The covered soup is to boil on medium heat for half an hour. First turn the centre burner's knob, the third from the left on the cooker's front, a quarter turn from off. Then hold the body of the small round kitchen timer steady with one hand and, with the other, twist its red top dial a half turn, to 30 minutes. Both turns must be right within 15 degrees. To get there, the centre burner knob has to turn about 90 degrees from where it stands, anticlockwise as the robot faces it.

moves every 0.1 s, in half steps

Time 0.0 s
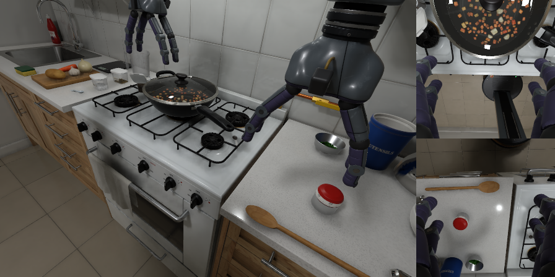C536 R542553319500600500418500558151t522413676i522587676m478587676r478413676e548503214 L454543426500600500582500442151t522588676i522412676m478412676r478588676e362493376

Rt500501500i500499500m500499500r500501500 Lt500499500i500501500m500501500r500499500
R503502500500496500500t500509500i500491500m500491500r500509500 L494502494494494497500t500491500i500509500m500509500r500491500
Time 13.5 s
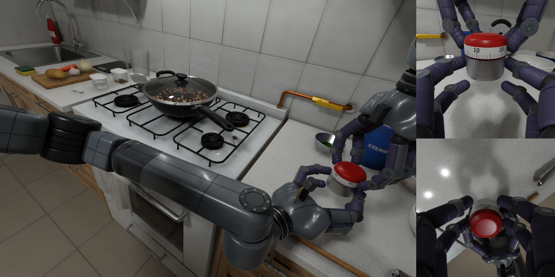C536 R587571327500600500520500402037t522472676i522528676m478537679r478462679e551509228 L580587325589499546546500411058t522538676i522461676m478463676r478538676e425572342

Rm500476494r500524494 L496502501t500500499m500513500r500488500
R497498500m500475493r500526493 Lm500511500r500488500
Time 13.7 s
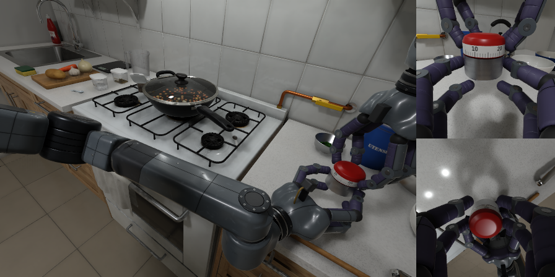C536 R586571327500600500520500402036t522472676i522527676m478537679r478462679e551509228 L579587325589499545545500411060t522536676i522457677m478473676r478528676e425572343

Rm500474492r500528492 Lt500487496i500523495m500514495r500486495
Rm500472491r500529491 L499500501t500472492i500539488m500527487r500473488
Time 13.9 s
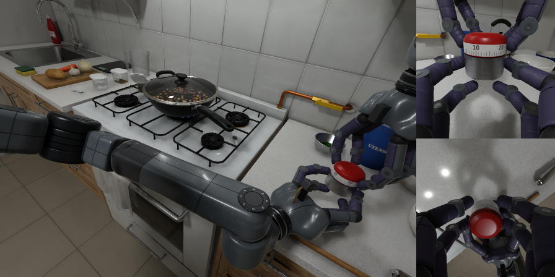C536 R586571327500600500520500402036t522473676i522527676m478537678r478462678e551509228 L579587325589499545545500411056t522535676i522461676m478482674r478519673e424572343

Rm500470490r500531490 Lt500463486i500549480m500536479r500465480
Rm500469490r500533489 Lm500525486r500475486
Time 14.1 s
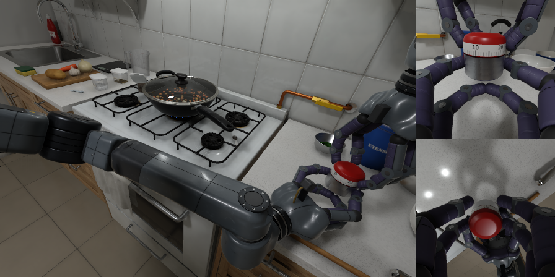C536 R586571328499600500520500402036t522473676i522527676m478536678r478462678e551509228 L579587325589500545545500411054t522534676i522461676m478494667r478507667e424572343

Rm500468489r500534488 Lt500463485i500551479m500519490r500481490
Rm500466488r500536487 Lt500463486r500481491
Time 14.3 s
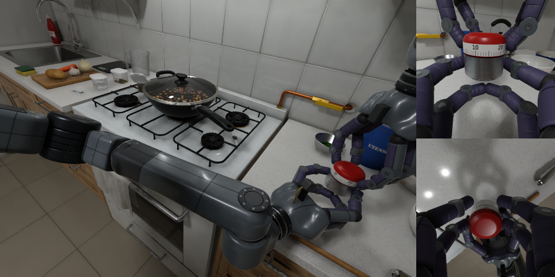C536 R586571327499600500520500402036t522473676i522527676m478536678r478462678e551509228 L579587325589500545545500411054t522534675i522461676m478494667r478507668e425572343

R500498497500512500500m500465487r500538486
R500498494499532499500m500464487r500539486 L497500500
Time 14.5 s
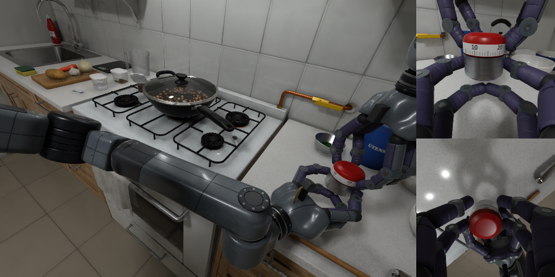C536 R586571327500600500513500401036t522473676i522527676m478536678r478462678e551510228 L579587325589500545545500411054t522534676i522460676m478494668r478507668e424572343

R500496489499552499500m500462486r500541485
R499496484500572500500m500461485r500542484 L497500500500500500500
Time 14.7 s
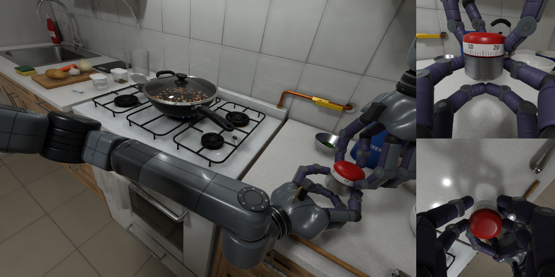C536 R586571326500600499491500400036t522473676i522527676m478536678r478463678e551510227 L579587325589500545545500411054t522534676i522460676m478494668r478507668e424572343

R497496483500584500500m500460484r500544483
R495496483500586500500m500458483r500545482e499496482
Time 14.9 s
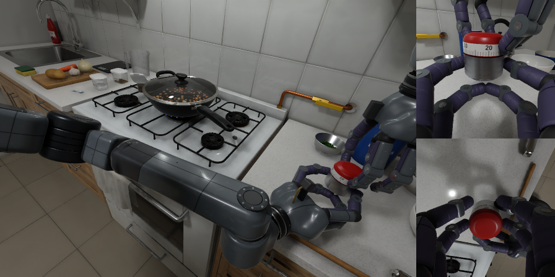C536 R586571324500600500467500406036t522473676i522527676m478536677r478463678e551510225 L579587325589500545545500411054t522534676i522460676m478494668r478507668e424572343

R492496486500586500500m500457482r500546481e499494484 L499500501
R489496488500588500500m500456482r500547481e499494487
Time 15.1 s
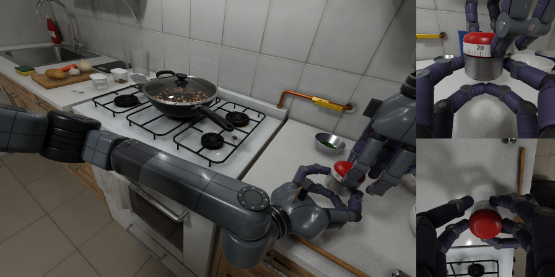C536 R585571323500600500432500426036t522473676i522527676m478536677r478463677e551509223 L579587325589500545545500411054t522534676i522460676m478494668r478507668e424572343

R487496490500588500500r500548480
R486496491500586500500m500454481r500549480
